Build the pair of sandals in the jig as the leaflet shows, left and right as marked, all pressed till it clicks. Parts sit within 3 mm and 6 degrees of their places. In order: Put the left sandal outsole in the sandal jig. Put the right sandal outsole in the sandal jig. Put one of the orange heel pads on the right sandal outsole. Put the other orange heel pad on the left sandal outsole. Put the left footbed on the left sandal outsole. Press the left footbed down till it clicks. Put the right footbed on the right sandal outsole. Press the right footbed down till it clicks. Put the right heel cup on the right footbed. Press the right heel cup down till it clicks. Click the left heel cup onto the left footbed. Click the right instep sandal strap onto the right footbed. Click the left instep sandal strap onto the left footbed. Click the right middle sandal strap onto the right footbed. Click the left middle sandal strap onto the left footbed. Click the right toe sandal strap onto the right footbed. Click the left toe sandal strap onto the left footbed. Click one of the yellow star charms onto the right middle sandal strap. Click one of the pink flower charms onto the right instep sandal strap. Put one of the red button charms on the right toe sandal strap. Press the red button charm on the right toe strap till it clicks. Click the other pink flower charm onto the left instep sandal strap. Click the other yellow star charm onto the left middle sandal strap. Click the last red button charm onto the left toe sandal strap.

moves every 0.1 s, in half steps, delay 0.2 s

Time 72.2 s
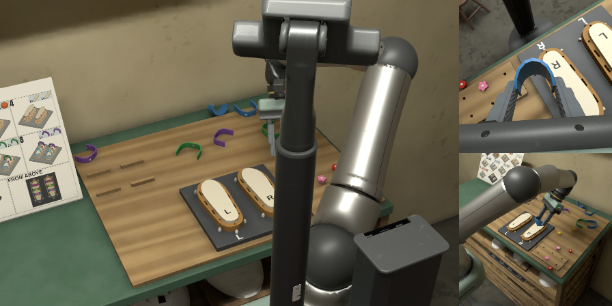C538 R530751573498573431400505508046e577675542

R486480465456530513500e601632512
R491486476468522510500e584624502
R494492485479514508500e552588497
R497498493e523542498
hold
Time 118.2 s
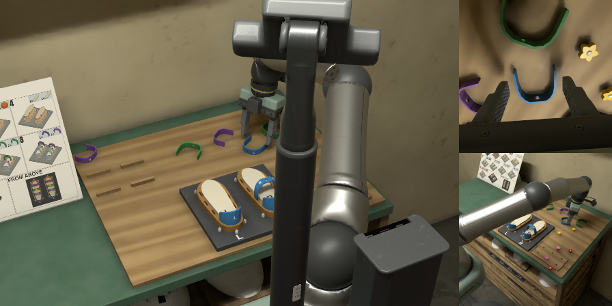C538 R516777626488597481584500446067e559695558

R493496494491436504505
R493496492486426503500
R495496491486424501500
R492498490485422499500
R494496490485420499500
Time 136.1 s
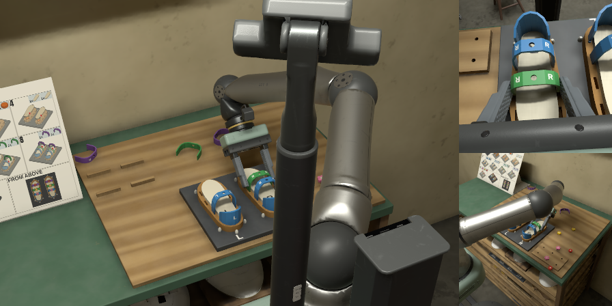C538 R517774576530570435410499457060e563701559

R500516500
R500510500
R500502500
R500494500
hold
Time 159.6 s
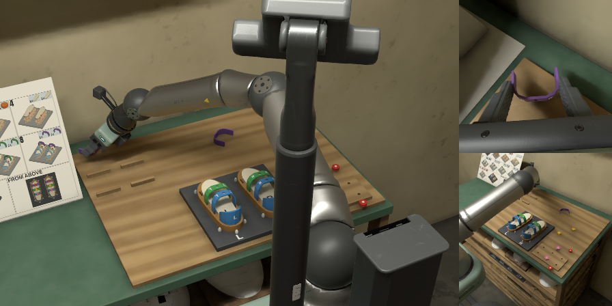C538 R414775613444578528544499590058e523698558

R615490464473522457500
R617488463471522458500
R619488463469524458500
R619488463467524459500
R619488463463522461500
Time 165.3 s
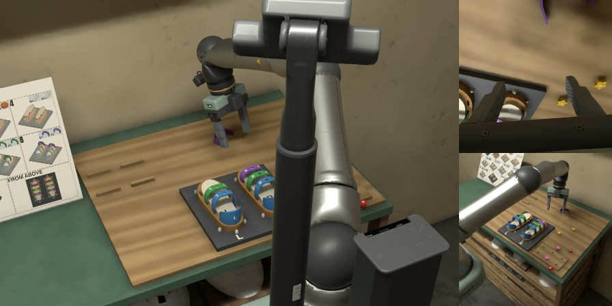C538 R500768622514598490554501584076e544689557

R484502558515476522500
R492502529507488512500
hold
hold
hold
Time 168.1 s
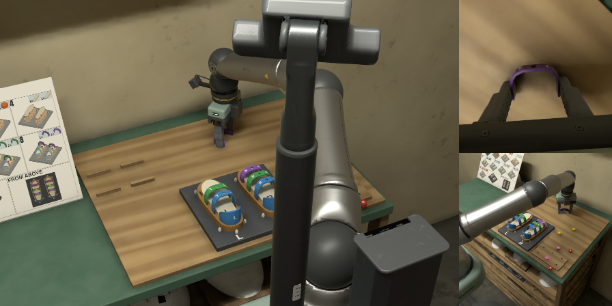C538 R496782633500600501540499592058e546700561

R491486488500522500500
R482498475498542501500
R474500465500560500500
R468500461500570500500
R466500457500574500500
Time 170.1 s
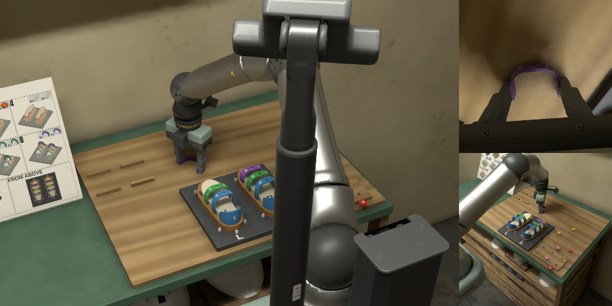C538 R474784604500600500582499443058e531679551

hold
hold
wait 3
R500478500
R501458502
R504464505491500505500
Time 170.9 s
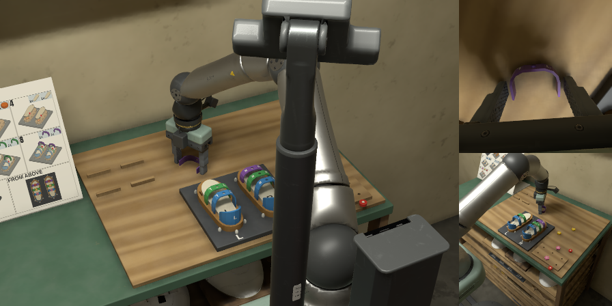C538 R474783604500600500582499443071e531678550

R509482512480500514500e547534522
R515488522461500528500e580592551
R520482531447500540504e586640561
R524482534445500541500e554654552
R522484530449502539500e509646539
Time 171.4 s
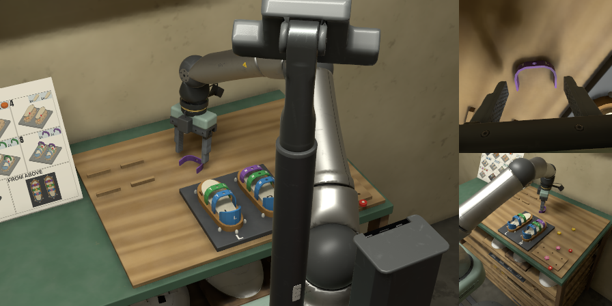C538 R476775607486597479582499443071e545694559

R518488525455502533500e470622522
R514492518464500525500e448596509
R507496508478500515500
R503502501490500506500
hold
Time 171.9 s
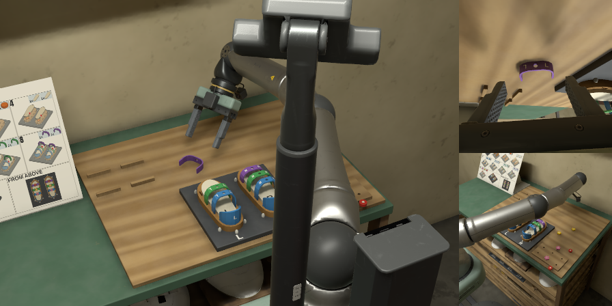C538 R481771614460572444582500442075e540723564

R497500499
hold
R493508494
R484522481
R480530471503500501500
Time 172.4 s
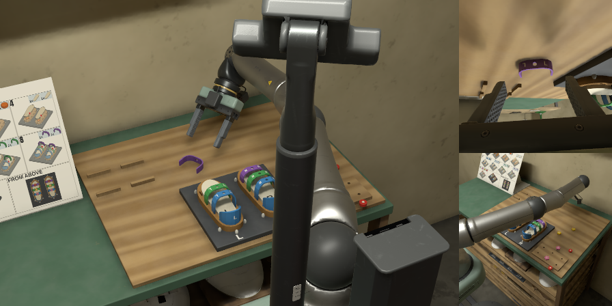C538 R481772614459570442582500442075e539724564

R483528472
R485526478
R484526481
R487520484
R491514488
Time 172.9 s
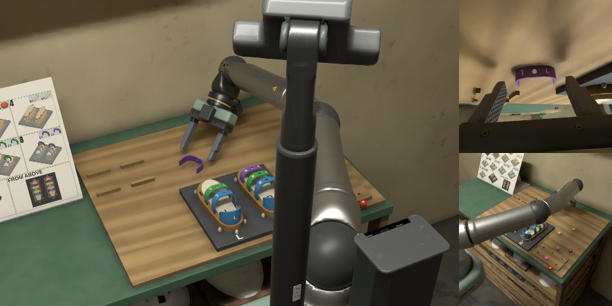C538 R477779607459571443582501442075e547724564

R495508493
R499504498
R500500500500500500460
R500500500500500500460
R500500500500500500460
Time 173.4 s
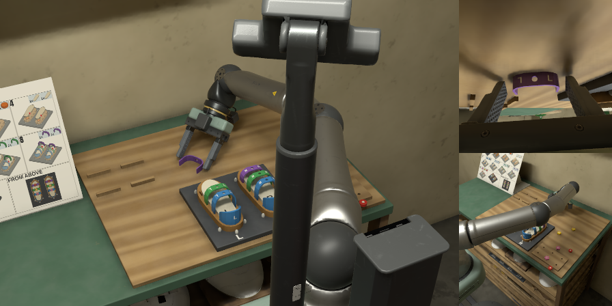C538 R475782605459571443582501442075e548725564

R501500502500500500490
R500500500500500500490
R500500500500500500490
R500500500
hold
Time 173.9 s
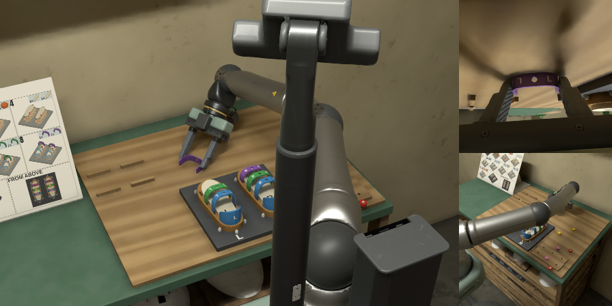C538 R475782605459571443582501442057e548725564

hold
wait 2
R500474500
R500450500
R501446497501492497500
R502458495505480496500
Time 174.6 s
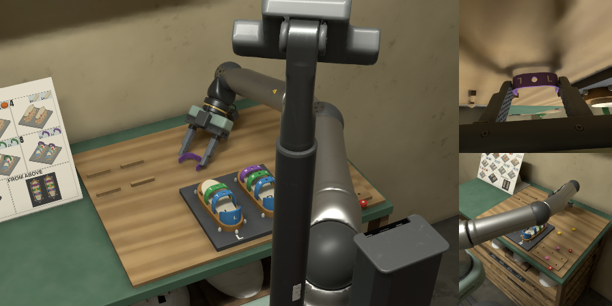C538 R475776605459571443582501442058e549722564

R503474490512462493500
R506488483518444491500
R505494481522434491500
R507494480526428494500
R509494479527426498500
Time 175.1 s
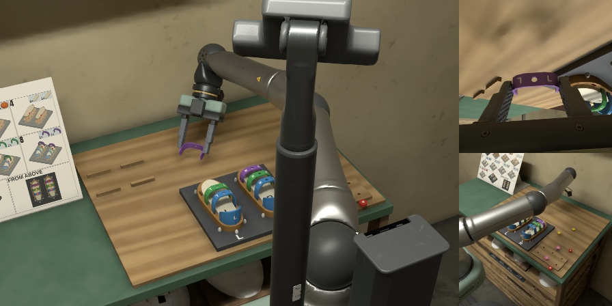C538 R476770601491582443599501486057e538715564

R508496482529428502500
R508494482528428506500
R507494480525428510500e535458491
R507494480524428512500e546464491
R508494482522428517500
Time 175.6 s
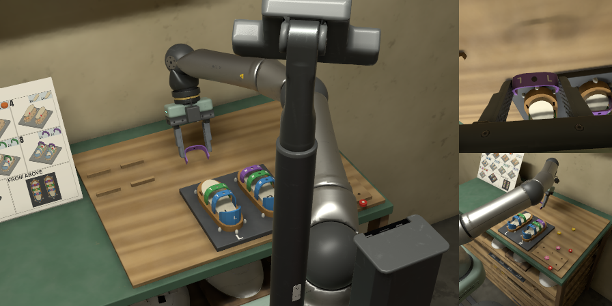C538 R478768596517593467588501547057e540703561

R507494480519428521500
R507494480517430521500
R507494480514430525500
R507494480510428526500e575506488
R507494480504428526500e576522490
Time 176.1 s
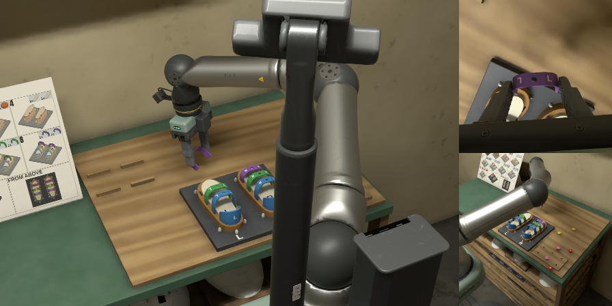C538 R481767591510599496537500593057e557695558

R508494482502428527500e572532491
R508496482498428529500
R507496480494430528500
R507496480490428525500
R507494480488428524500e529562502
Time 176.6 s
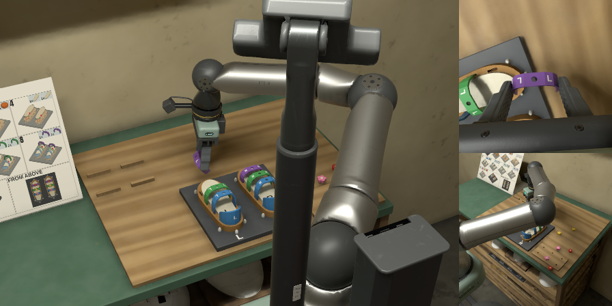C538 R483765586486599495470500595057e576704556

R507494480483428524500
R507496480481428522500
R507496480479428517500
R507496480477426513500
R507496480475426512500
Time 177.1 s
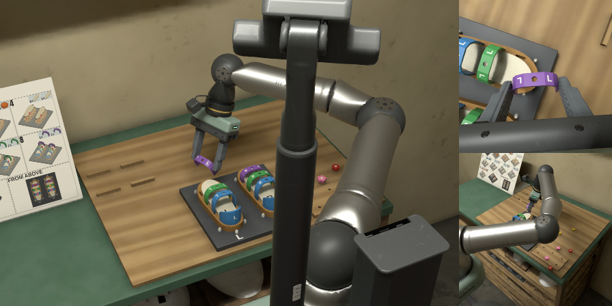C538 R485764580478592466416500554057e577718558

R507496480473428508500e438484518
R507498480474428504500e425448516
R507498480474428499500e413440512
R506514483475432497500e407456510
R505530485479442495500e414470505
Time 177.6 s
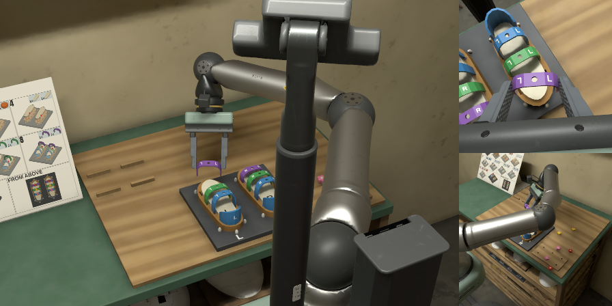C538 R487763575507578438401500488057e559713562

R505532490486460497500e439488504
R504526494493478498500e468498502
R503516497497490499500
hold
hold
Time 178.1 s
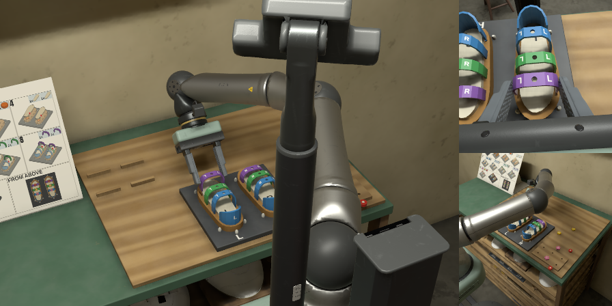C538 R488770572531570435410499456058e545710563

hold
R499506503502502499500
R499514503
R499514503
R500512500
R500514500
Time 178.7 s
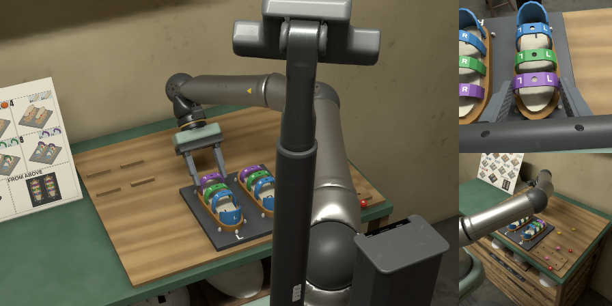C538 R488772573531570435410500457058e545711563

R500516500
R500518500
R500520500
R500524500
R500526500
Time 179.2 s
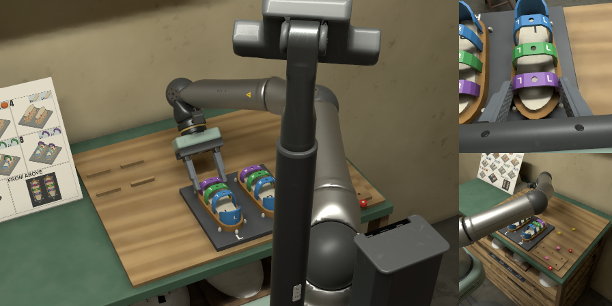C538 R488774573531569435410500457058e544713564

hold
R500522500
R500516500
R500508500
R500500500
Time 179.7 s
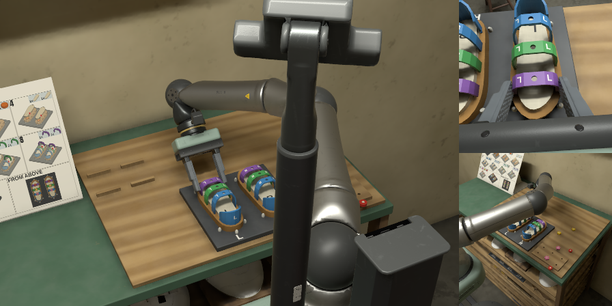C538 R488775573531569434410500457057e544713564

R500492500
hold
hold
hold
R500502500497500499500
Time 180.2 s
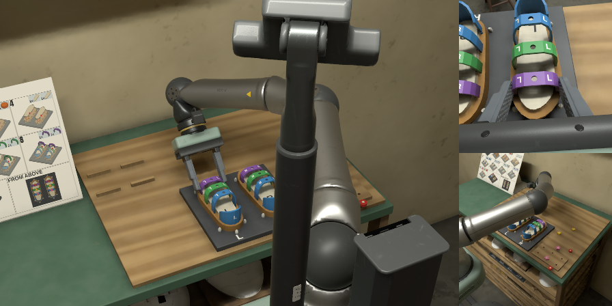C538 R488774573530570436410500457057e545712563

R500506500
R500506500497500499500
R500502500497500499518
hold
hold
hold
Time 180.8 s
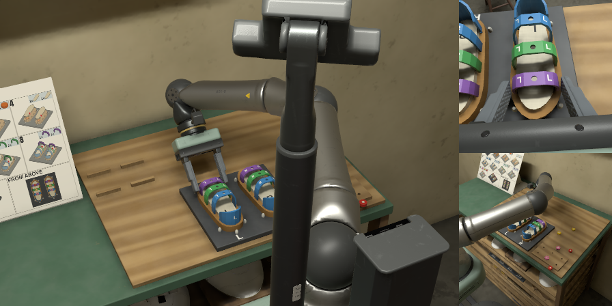C538 R488774573531569434410500457075e544713564

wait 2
R500470500
R502442499501502502500
R511436506505506502500
R525450516512514504500
R551470532524528508500
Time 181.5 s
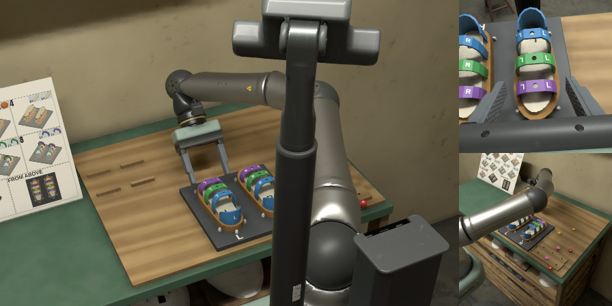C538 R489765573529570435409499459075e546707563

R576486548536542510462
R592496561544550509500
R598500565550554506500
R600500564551556499500
R600502564551556493500
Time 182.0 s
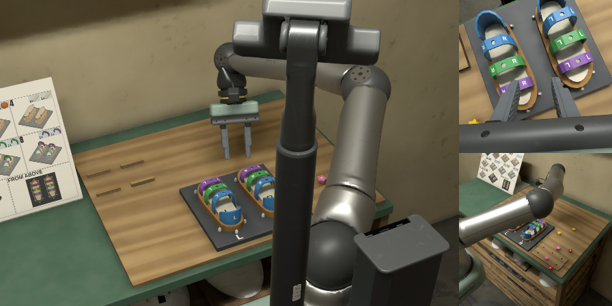C538 R509761587501591458400500497037e575693553

R592510561548552490500
R580520552541546489500
R555526537528532489500
R531528520515518494500
R513518510
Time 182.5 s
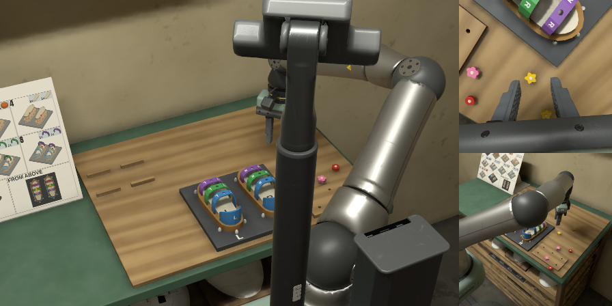C538 R532765602499600497409500541037e590681539

R505506502502502499500
hold
R499500498
R500502500
R500516500
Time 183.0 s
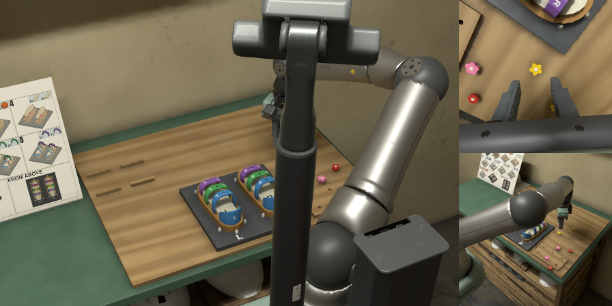C538 R533767603500600500410500544037e591681539

R500532500
R498546501502498499500
R499552498
R499544498
R500534500
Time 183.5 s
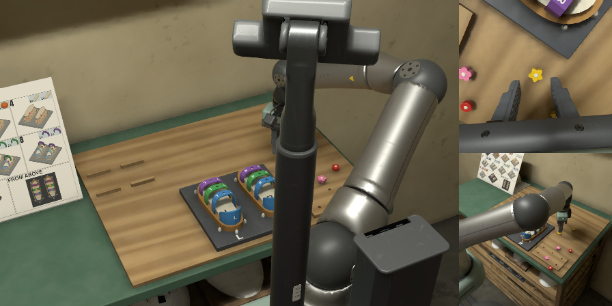C538 R533776603500600501410500543037e591685541

R500524500
R500514500
R500506500
R500502500500500500462
hold
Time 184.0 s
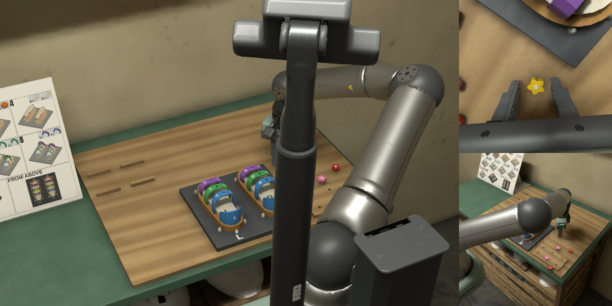C538 R533782603500600501410500543037e591688543

hold
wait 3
R500474500
R499450498
R495442491499504498500e501474485
R486448482499508498500e498472484
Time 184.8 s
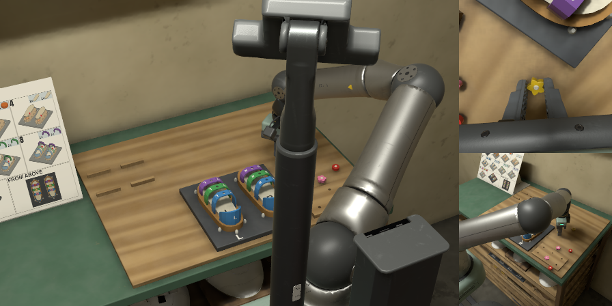C538 R533778603500600501410500543020e591685541

R474454461498516501500
R462456442498522501500
R455456427497528499500
R450462421497530499500
R452478426498528501500
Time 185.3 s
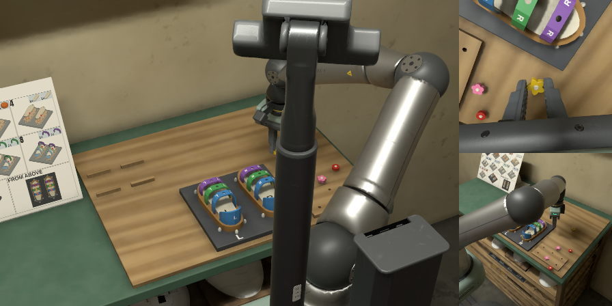C538 R527765592501600500417501555020e588673534

R462498440496524501500
R474508461496516501500
R488512479498508501500
R495508491
hold
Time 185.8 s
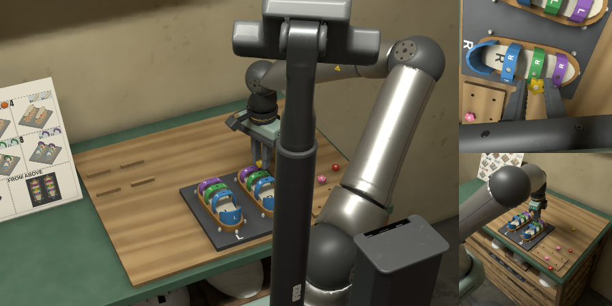C538 R517762576501600498430502572020e584666531

R500500500
hold
hold
R501506502
R503512501499502498500
R503514501
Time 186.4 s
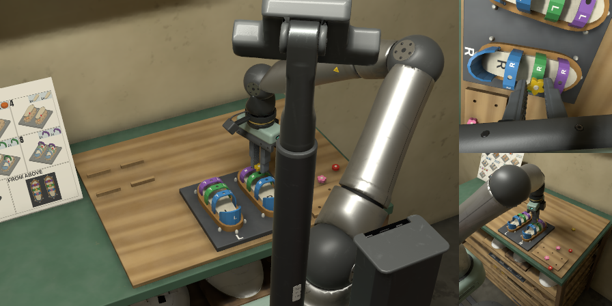C538 R517763576500600498431502572020e584666531

R500516500500500500500
R500518500
R500518500
R500520500
R500522500
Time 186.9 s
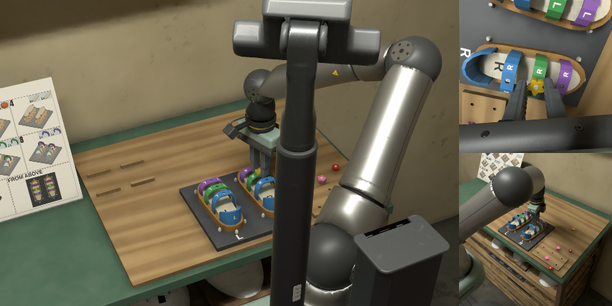C538 R517766576501600498431502573020e584667532

hold
R500520500
R500514500
R500506500
R500498500
R500492500
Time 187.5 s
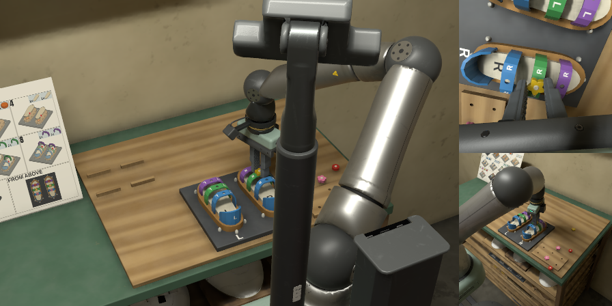C538 R517767576501600498431502573020e584667532

R500492500
hold
R500498500
hold
hold
hold
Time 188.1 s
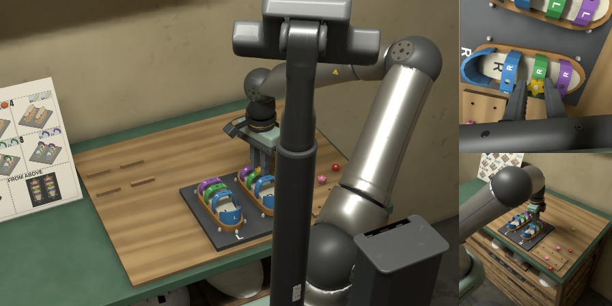C538 R517765576501600497431502573020e584667532

R500504500
R497508499502500499500
R497506499
R499502498500500500514
hold
hold
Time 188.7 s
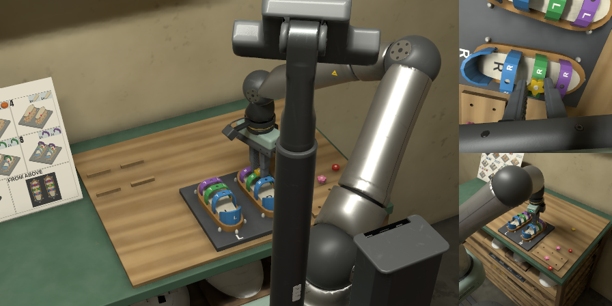C538 R517767576501600498431502573033e583667532

hold
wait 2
R502478499
R502460499500502500500
R510468498500508500500
R525490497500518500500
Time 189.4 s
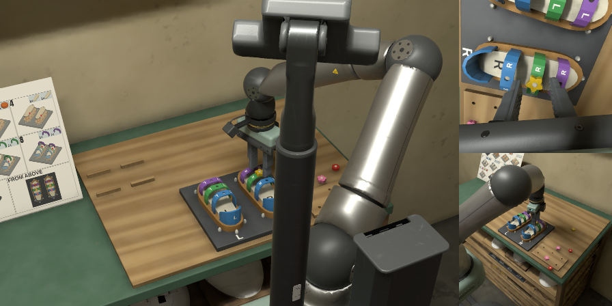C538 R517762575501600498432502573034e584665530

R553504492500536500500
R575508488502552499504
R591510486502562499500
R599512485500568500500
R601512484501570502500
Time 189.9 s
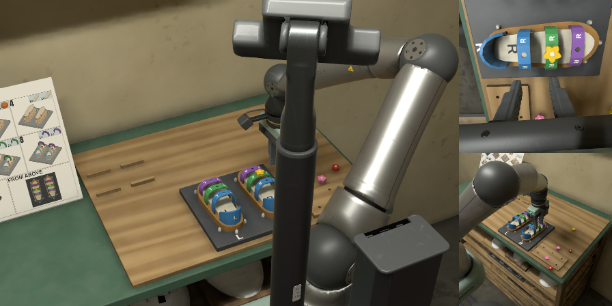C538 R533762573501600499464501593038e589659519

R600512482502568499500
R595512485502564499500
R585512486500560500500
R563508491500544500500
R538504494499526498500
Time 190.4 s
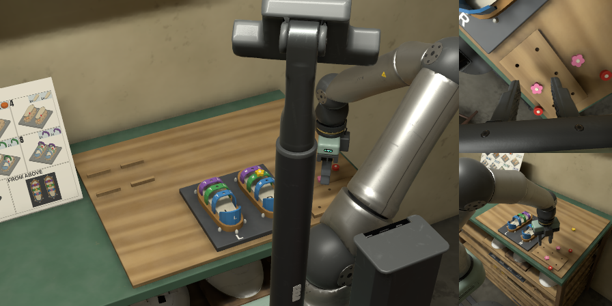C538 R559766570499600499526501596038e594654505

R516502498499512498500
R506500500
hold
hold
R498516501502504499500
R497534499502510499500
